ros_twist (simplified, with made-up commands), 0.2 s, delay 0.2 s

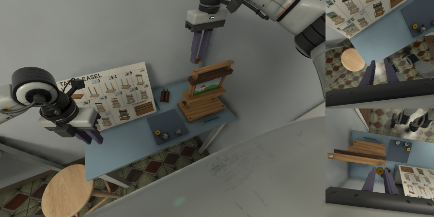R 529 -350 1065, 0 0 -100, -1 100 0, 25. L 401 129 927, 0 0 -100, -38 -92 0, 30. Base. Head -23 53. Camera 139 -29 1352, 56 -24 -80, -39 -92 0

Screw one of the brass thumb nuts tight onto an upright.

right_twist: {linear: {x: -0.023, y: 0.001, z: -0.011}, angular: {x: 0.00, y: 0.00, z: 0.00}}
right_gripper: {position: 0.001}
left_twist: {linear: {x: 0.000, y: 0.000, z: 0.000}, angular: {x: 0.00, y: 0.00, z: 0.00}}
left_gripper: {position: 0.030}
cmd_vel: {linear: {x: 0.000, y: 0.000}, angular: {z: 0.00}}
head: {pan: 0.00, tilt: 0.00}
